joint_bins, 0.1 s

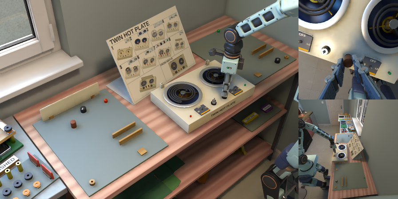R joints -86 41 -52 118 47 45 151, 334 295 101, 0 0 -100, 55 -83 0, 22. Torso joints 439. Base. Camera -356 1274 1085, 58 -47 -67, -64 -77 -1

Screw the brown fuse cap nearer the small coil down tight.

128 128 128 128 128 128 128 69 128 128 128 128
